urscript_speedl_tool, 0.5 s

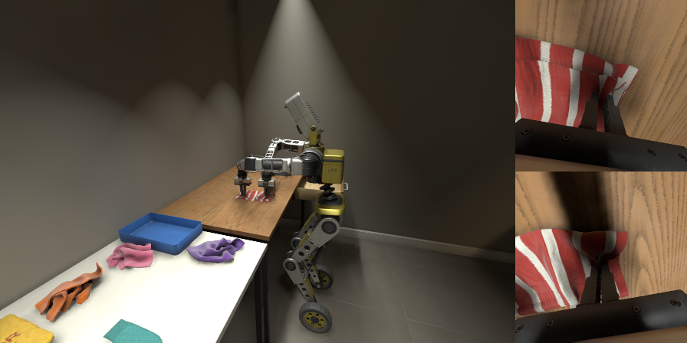R 46 593 1352, 0 100 0, 96 0 -30, 4. L -118 594 1403, 0 100 0, -96 0 29, 11. Base. Camera 1430, -1 29 96, 100 3 0

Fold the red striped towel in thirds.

speedl(in_tool([0.001, 0.000, -0.049, 0.00, 0.00, 0.00]), a=5) # right
rq_move(255) # right
speedl(in_tool([0.001, -0.001, -0.050, 0.00, 0.00, 0.00]), a=5) # left
rq_move(241) # left
set_base([0.000, 0.000, 0.000])
